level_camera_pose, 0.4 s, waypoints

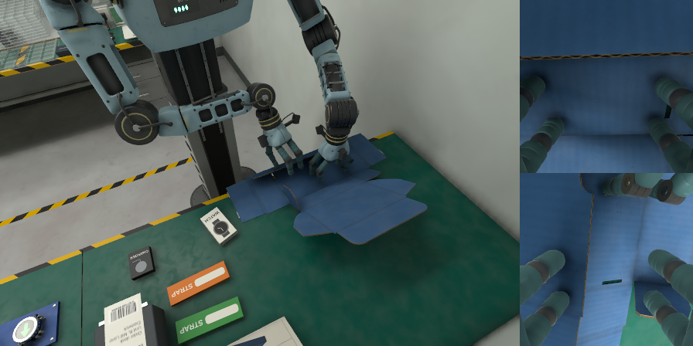R 57 587 479, 34 87 -35, 49 -49 -73, 61, tips 19 -38 131, 19 39 131, -19 39 131, -19 -39 131. L 195 641 492, 4 100 -7, 92 -1 40, 81, tips 18 43 131, 19 -53 131, -19 -43 131, -19 43 131. Base. Camera 659, -4 79 61, 100 5 0
R514647370534587465549451427061t500500500i500500500m500500500r500500500 L549660373504600493592499540081t500500500i500500500m500500500r500500500 B500500500

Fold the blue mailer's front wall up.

R514647370535587464549451428061i500501500r500509500 L549663373503600492592500540082t500503501i500504499
